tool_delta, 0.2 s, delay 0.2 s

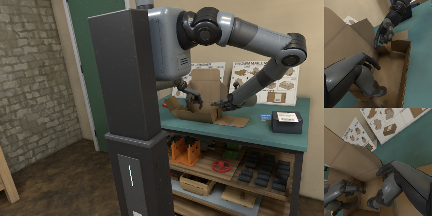R 274 393 1186, -85 25 46, 53 38 76, 49, tips 17 1 123, 27 90 125, 6 43 75, -13 40 66. L 152 411 1238, -1 100 -1, -98 -1 -21, 34, tips 17 -12 124, 27 -81 125, 6 -44 75, -13 -41 66. Base. Camera 482, -3 30 95, 99 10 0

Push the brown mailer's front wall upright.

R500502500500500500503t500500500i501506499m500500499r500500500 L499500499499500500501t500500500i500500500m500500499r500500500 B500500500
